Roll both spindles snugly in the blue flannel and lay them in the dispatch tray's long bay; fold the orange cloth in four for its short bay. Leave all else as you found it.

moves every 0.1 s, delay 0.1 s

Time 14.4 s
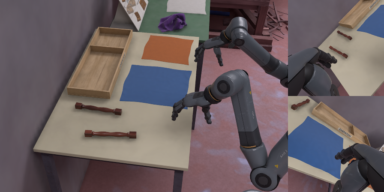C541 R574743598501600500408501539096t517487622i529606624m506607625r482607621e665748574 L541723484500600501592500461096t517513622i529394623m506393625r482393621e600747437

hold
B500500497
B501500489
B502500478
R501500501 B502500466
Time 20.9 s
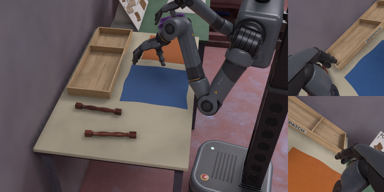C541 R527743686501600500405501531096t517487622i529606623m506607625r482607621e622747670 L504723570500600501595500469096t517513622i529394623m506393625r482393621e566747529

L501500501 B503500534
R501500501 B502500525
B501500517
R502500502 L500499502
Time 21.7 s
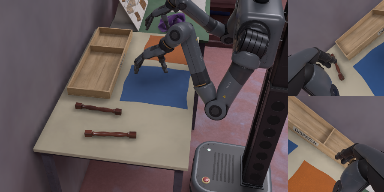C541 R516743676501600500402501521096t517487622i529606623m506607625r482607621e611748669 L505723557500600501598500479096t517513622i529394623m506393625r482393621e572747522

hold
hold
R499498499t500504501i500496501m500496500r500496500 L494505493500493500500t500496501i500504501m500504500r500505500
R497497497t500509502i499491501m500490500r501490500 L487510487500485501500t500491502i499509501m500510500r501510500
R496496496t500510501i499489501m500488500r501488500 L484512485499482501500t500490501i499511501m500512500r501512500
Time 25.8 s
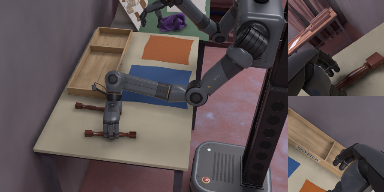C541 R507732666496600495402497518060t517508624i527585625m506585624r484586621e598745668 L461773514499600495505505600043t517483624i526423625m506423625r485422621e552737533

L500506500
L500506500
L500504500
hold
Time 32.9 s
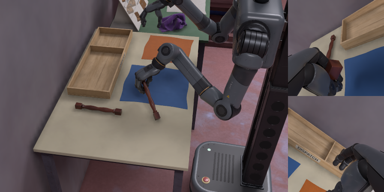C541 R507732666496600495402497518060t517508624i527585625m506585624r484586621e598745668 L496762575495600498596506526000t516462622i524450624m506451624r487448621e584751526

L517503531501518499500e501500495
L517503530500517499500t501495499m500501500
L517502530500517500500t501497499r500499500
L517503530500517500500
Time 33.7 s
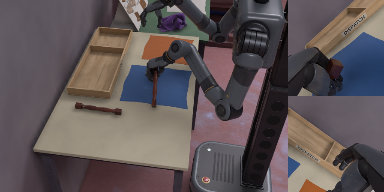C541 R507732666496600495402497518060t517508624i527585625m506585624r484586621e598745668 L510766600494600501597506476000t516462623i524451624m506451624r487448620e585751524

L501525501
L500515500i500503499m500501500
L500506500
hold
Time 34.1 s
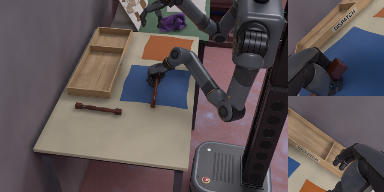C541 R507732666496600495402497518060t517508624i527585625m506585624r484586621e598745668 L511776602495600501596505473000t516462623i524451624m506451624r487447620e587751522

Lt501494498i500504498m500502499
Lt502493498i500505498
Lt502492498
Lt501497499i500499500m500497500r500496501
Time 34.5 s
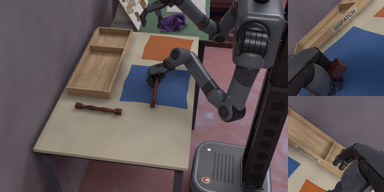C541 R507732666496600495402497518060t517508624i527585625m506585624r484586621e598745668 L512776602495600501596505473000t516461622i524451624m506452624r487447620e587751522

Lt501506501i501489502m500488501r499490501
Lt501512501i501485501m500484501r499488500
Lt501513501i501488500m500486500r499491500
Lt500514501i501486499m500491500r499494500
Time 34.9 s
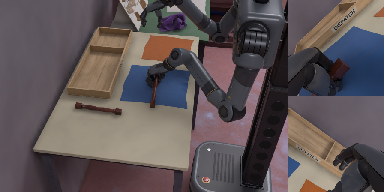C541 R507732666496600495402497518060t517508624i527585625m506585624r484586621e598745668 L511776602495600501596505473004t517463622i524444625m506441625r486439621e587751522

L500501499500500500500t500512501m500496500
Lt500510501i500497500
Lt499508501
Lt499506501i500502501
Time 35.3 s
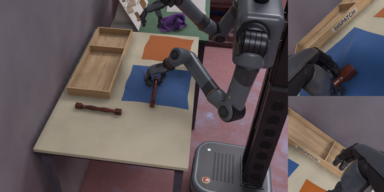C541 R507732666496600495402497518060t517508624i527585625m506585624r484586621e598745668 L511776602495600502596505473026t518474623i526431624m506433625r486433621e587751522

L501501500
Lt499504501
Lt499503501
Lt499502501
L501501499t499501501
hold
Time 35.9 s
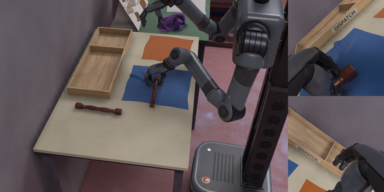C541 R507732666496600495402497518060t517508624i527585625m506585624r484586621e598745668 L511775602495600502596505473026t517476624i525433625m506433625r486433621e587751522

L500500499t500504500i500497500m500497500r500496500
Lt500510500i501492500m500492500r499492500
Lt500511500
Lt500509500
Lt500506499
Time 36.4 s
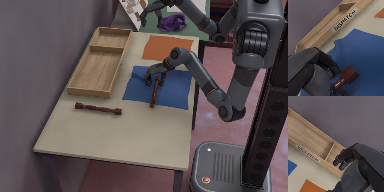C541 R507732666496600495402497518060t517508624i527585625m506585624r484586621e598745668 L511775602495600501596505473039t517482624i526426625m506427625r485426621e587751522

Lt500503499
Lt500501499
Lt500499500i500502500r500501500
L500499500t500490499i500505499m500502499r501506500
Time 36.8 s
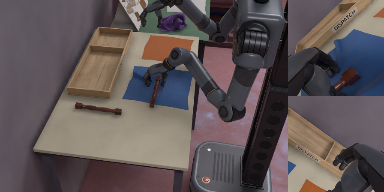C541 R507732666496600495402497518060t517508624i527585625m506585624r484586621e598745668 L511776602495600501596505473045t517487623i526425625m506425625r485425621e587751522

Lt501484499i499508499m500504499
L500497500t501483498i499508498m500504499
L500488500t501493499i500502499m500501500r500499500e495499500
L500479500t500505501i501495501m500497501r500495500e492499501
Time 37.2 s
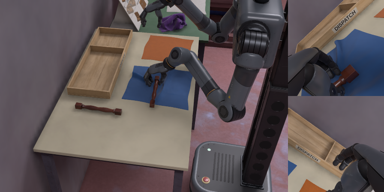C541 R507732666496600495402497518060t517508624i527585625m506585624r484586621e598745668 L511774602495600501596505473024t518471622i525433623m506429624r485431621e587751522

L500477497t499512502i501490502m500494501r499493500
L499480491500498500500t499511502i501492501r499494500
L498487481500496500500
L497494471500494500500t500503500
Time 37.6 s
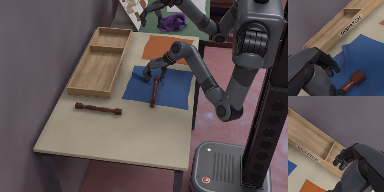C541 R507732666496600495402497518060t517508624i527585625m506585624r484586621e598745668 L511765599495600502597505475041t517482624i526424625m506423625r485424621e585751522

L496497466500493500500
L496497468500493500500
L497498481
L499500494
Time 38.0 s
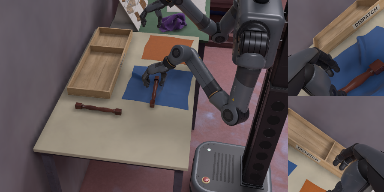C541 R507732666496600495402497518060t517508624i527585625m506585624r484586621e598745668 L509764585495600502599505485044t517483624i526423625m506423625r485423621e590750517

hold
hold
L500508501499499500500t500497500i500502500m500503500r500503500
L499516503499499499500i500501500m500501500r500504500
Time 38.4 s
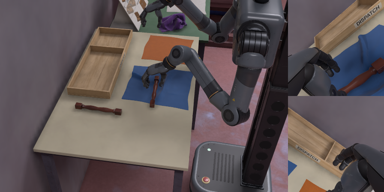C541 R507732666496600495402497518060t517508624i527585625m506585624r484586621e598745668 L509764585495600501599505485044t517483624i526423625m506423625r485423621e590750516

L499519504500499499500t500492499i500504500m500502500
L499518504500499499500t500499500i500501500
L500516502t500494499i500504499m500503499
L500513501t500501500i500501500m500502500
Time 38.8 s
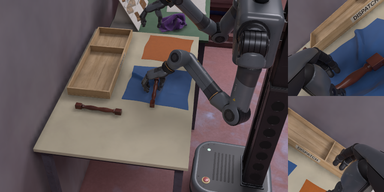C541 R507732666496600495402497518060t517508624i527585625m506585624r484586621e598745668 L509772587496600500599504486036t517478623i526426625m506425625r485427621e591750517

L500507500t500497500i500502500m500501500
Lt500503501i500499501
hold
Lt500499500i500502500m500502500r500503500
L500500500t500495500i499506500m500505500r500505500
Lr500505500
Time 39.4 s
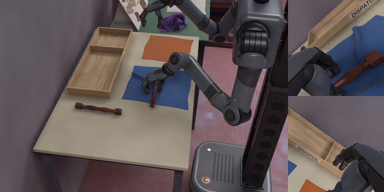C541 R507732666496600495402497518060t517508624i527585625m506585624r484586621e598745668 L509775587496600500599504486035t517479624i526427625m506427624r485427621e592750517

Lt500495500i499505500m500505500r500505500
Lt500496500i499506500m500505500r500505500
Lt500496500i499506500m500505500r500505500
Lt500496500i499506500m500505500r500505500
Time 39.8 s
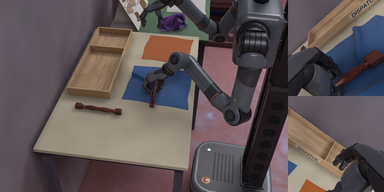C541 R507732666496600495402497518060t517508624i527585625m506585624r484586621e598745668 L509775587496600500599504486022t517473624i525435625m506433624r486434621e592750517

Lt500495500i499506500m500505500r500505500
Lt500495500i499506500m500505500r500505500
Lt500500499i500501499m500505500r500500499
Lt500500499m500505500r500499499
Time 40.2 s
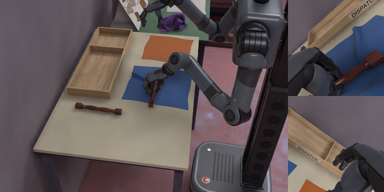C541 R507732666496600495402497518060t517508624i527585625m506585624r484586621e598745668 L509775587496600500599504486013t517470624i525441626m506439625r486439622e592750517

Lt501491498i500506498m500500499r500501500
Lt502483496i499509498m500501499r500501500
Lt502479494i499511497m500502498
Lt502482494i499512496m500504498r500502499
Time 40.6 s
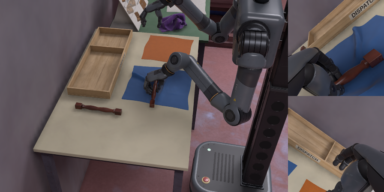C541 R507732666496600495402497518060t517508624i527585625m506585624r484586621e598745668 L509775587496600500599504486012t517469624i525442625m506440625r486439621e592750517

L499501500t502483495
hold
L499501500
L499502500
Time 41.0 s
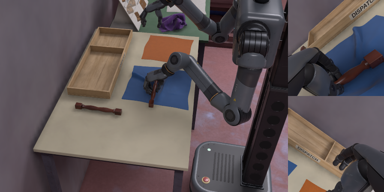C541 R507732666496600495402497518060t517508624i527585625m506585624r484586621e598745668 L509775587496600500599504486011t516469624i524442625m506441624r486439621e592750517

hold
L499502500
hold
L498502500
hold
L499503500
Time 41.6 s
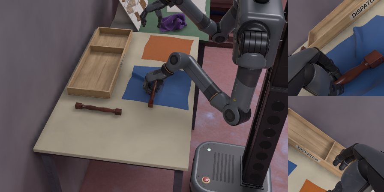C541 R507732666496600495402497518060t517508624i527585625m506585624r484586621e598745668 L508775587496600500599504486011t516469624i524442625m506441624r486439621e592750517

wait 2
L500494500
L500487502e494499500
L504487509500501500500
L511492517500502500500
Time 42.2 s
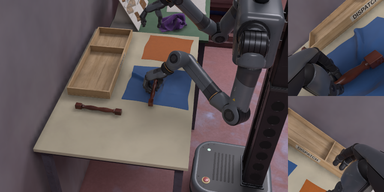C541 R507732666496600495402497518060t517508624i527585625m506585624r484586621e598745668 L508772587497600500599503486011t516469624i524442625m506441624r486439621e590750517

L516495524500503500500
L517499528500503500500
L514504523500502500500
L510507516500502500500
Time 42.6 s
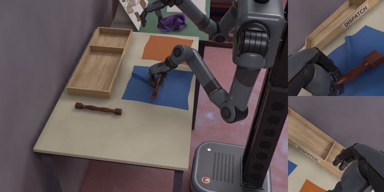C541 R507732666496600495402497518060t517508624i527585625m506585624r484586621e598745668 L514770596496600500598504483011t516469624i524442625m506441624r486439621e590751522

L505511508
L502512502
L501509500
L500503500501500500500
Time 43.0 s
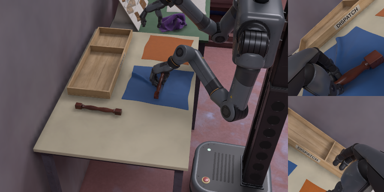C541 R507732666496600495402497518060t517508624i527585625m506585624r484586621e598745668 L517774601496600500598504481011t516469624i524442625m506441624r486439621e591752523

hold
hold
Li499511496r500501500
Lt502487496i499506497m500501499r500499500
Lt501496499i500498499m500496500r500496500
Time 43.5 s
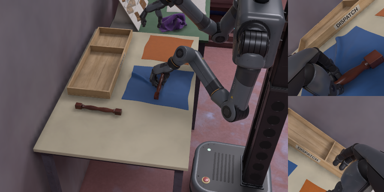C541 R507732666496600495402497518060t517508624i527585625m506585624r484586621e598745668 L517775601496600501598504481011t516469624i524442625m506441624r486440621e591752523

Lt501503500i501493500m500494501r500495500
L500501500t501504500i501493500m500494501r500495500
Lt500505500i501494500
Lt500503500i500497500
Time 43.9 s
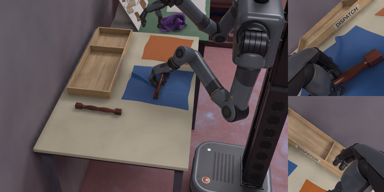C541 R507732666496600495402497518060t517508624i527585625m506585624r484586621e598745668 L517775601496600501598504481020t517471624i525435625m506435625r486434621e591752523

Lt500501500
Li500501500
L501500500
L501499500t500499500
hold
L501497500
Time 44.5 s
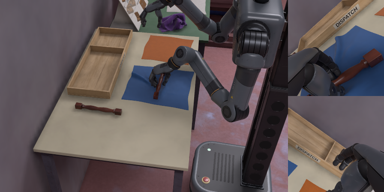C541 R507732666496600495402497518060t517508624i527585625m506585624r484586621e598745668 L517775601496600501598504481023t517473624i525434625m506434625r486433621e591752523

L501486500
L500473500t500503500i500497500m500498500r500498500
L498462499500499500500t500508500i501492500m500492500r499492500e486500510
L495458497499497500500t500511500i501489500m500490500r499490500e481499512
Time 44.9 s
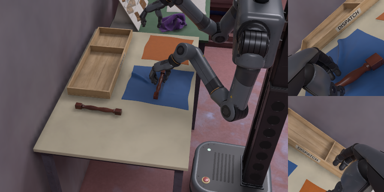C541 R507732666496600495402497518060t517508624i527585625m506585624r484586621e598745668 L517769601496600501598504481023t517473624i525434625m506433625r486433621e590752524

R501500500 L486470491499492500500i501492500e475496506
L478487486500486500500e477495502
R501500499 L472496482500482500500e484497505
R502500499 L470499481500481500500
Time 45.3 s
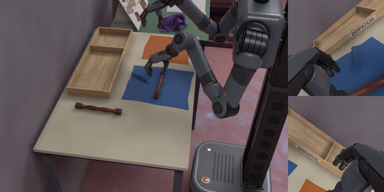C541 R507732666496600495402497518060t517508624i527585625m506585624r484586621e598745668 L511756597496600500600504493043t517483624i526423625m506424625r485423621e581750527

L470500481500481500500e485497507
R502500500500501500500 L471501481499482501500e479494500
R502500500 L470501480499481501500e479493501
R502500499 L469500480500481501500e482493507
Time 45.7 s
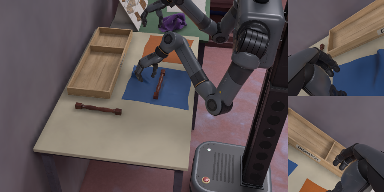C541 R508732666496600495402497519060t517508624i527585625m506585624r484586621e599745667 L499756589496600499598504521044t517484624i526423625m506423625r485423621e574749530

R502500500 L470500481500482500500
L471500481500482500500
R502500500 L470500481500481501500
R502499500 L470500481499481501500
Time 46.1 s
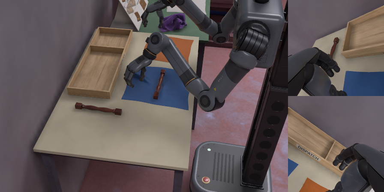C541 R509732666496600496402497519060t517508624i527585625m506585624r484586621e600745667 L485757580497600498588503548044t517484624i526423625m506423625r485423621e567746534

R502499500 L470500480499481501500
R502500500 L470500480500481501500
R502500499500501500500 L471500481500482501500
L471500481500482501500
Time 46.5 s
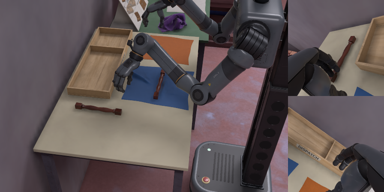C541 R510732666496600496402497519060t517508624i527585625m506585624r484586621e600746667 L472757572497600497570504571044t517484624i526423625m506423625r485423621e558741539

R502500500 L470500480500481501500
L470500481499481500500
R502500500 L470500481499482500500
L470500481500482501500
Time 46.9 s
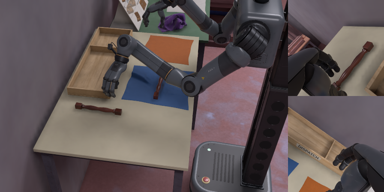C541 R510732666496600496402496520060t517508624i527585625m506585624r484586621e601746667 L459757563498600496547505588044t517484624i526423625m506423625r485423621e548733545

R502500500 L470500481500481501500
R502500499 L472500482500483501500
L483500488500490501500
hold
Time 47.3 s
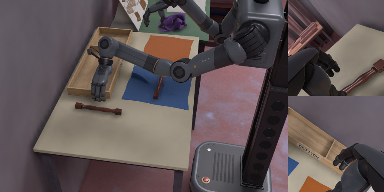C541 R511732666496600496402497520060t517508624i527585625m506585624r484586621e601746667 L446757555499600495522505597044t517484624i526423625m506423625r485423621e536718551

hold
hold
hold
hold
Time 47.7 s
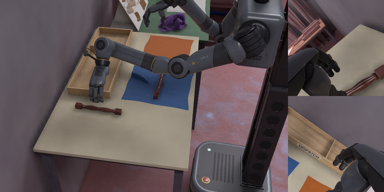C541 R511732666496600496402497520060t517508624i527585625m506585624r484586621e601746667 L445757554499600495519505598044t517484624i526423625m506423625r485423621e535717551

L499516499500501500500
L499532499500503500500
L499537499500503500500
L500533500
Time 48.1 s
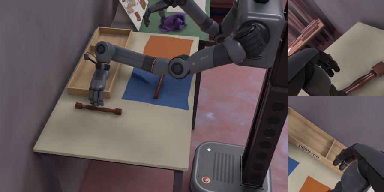C541 R511732666496600496402497520060t517508624i527585625m506585624r484586621e601746667 L444764554499600495521505598044t517484624i526423625m506423625r485423621e536717552

L500524500
L500515500
L500506500
hold
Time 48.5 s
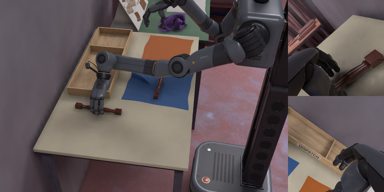C541 R511732666496600496402497520060t517508624i527585625m506585624r484586621e601746667 L444775554499600495522505597044t517484624i526423625m506423625r485423621e536717554

hold
Lt500496500i500503500m500504500r500502500
L500500500t500493500i500505500m500506500r500505500
Lt500494500i500505500
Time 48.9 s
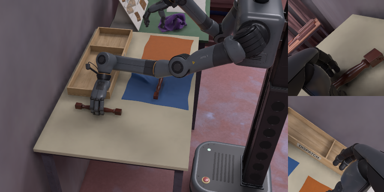C541 R511732666496600496402497520060t517508624i527585625m506585624r484586621e601746667 L444776554499600495522505597040t517482624i526425625m506425625r485424621e536717554

Lt500495500i500505500m500506500r500504500
Lt500496500i500505500m500506500r500504500
Lt500496500i500505500m500506500r500504500
Lt500496500i500505500m500506500r500504500
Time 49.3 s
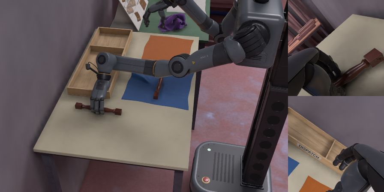C541 R511732666496600496402497520060t517508624i527585625m506585624r484586621e601746667 L444776554499600495522505597027t517475624i526431625m506433625r485430621e536717554

Lt500496500i500505500m500506500r500504500
Lt500496500i500505500m500506500r500504500
Lt500495500i499505500m500506500r500504500
Lt500495500i499505500m500506500r500504500
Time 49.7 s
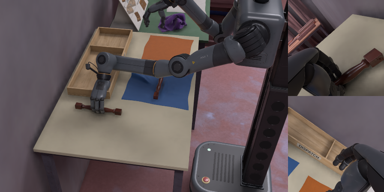C541 R511732666496600496402497520060t517508624i527585625m506585624r484586621e601746667 L444776554499600495522505597016t517471624i525437625m506440625r486435621e536717554

Lt500500499i499506500m500501499r500504500
Li499506500r500504500
Lt500495499i500502499m500504498r501506500
Lt501487497i500503498m500506498r501510500
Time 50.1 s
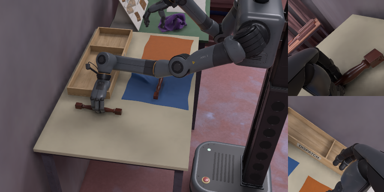C541 R511732666496600496402497520060t517508624i527585625m506585624r484586621e601746667 L444776554499600495522505597014t517472624i524442625m506441625r486440621e536717554

Lt502481495i500505497m500506498r501508500
Lt502480494i499507497m500506498r500503499
Lr500504498
L500500499i499508497
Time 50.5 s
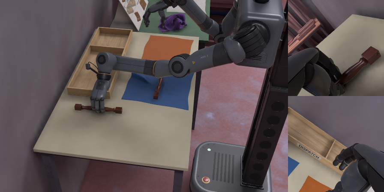C541 R511732666496600496402497520060t517508624i527585625m506585624r484586621e601746667 L444776554499600495522505597011t518470624i525442624m506443625r487443622e536717554

Lr500503499
L500501499t500482495
L500501499
hold
L499501499
hold
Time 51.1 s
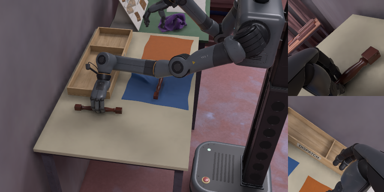C541 R511732666496600496402497520060t517508624i527585625m506585624r484586621e601746667 L444776554499600495522505597011t517470624i525442624m506443625r487444621e536717554

L500501498
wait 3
L500501499
hold
hold
L500493499
